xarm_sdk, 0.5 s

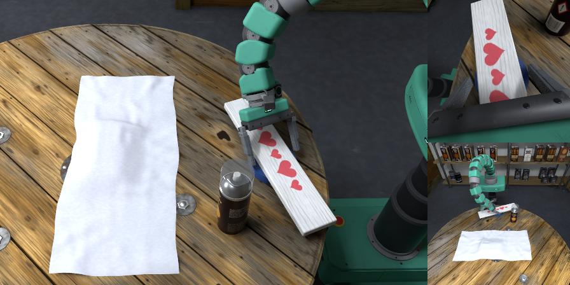R 539 104 45, -26 62 -74, 93 38 -1, 110. Camera 731 771 894, -4 -63 -77, -100 3 3
arm.set_servo_cartesian([539.1, 104.5, 44.9, -179.6, -42.3, 111.8])
arm.set_gripper_position(848)

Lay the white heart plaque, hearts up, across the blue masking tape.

arm.set_servo_cartesian([550.4, 78.1, 117.7, -179.7, -42.1, 111.7])
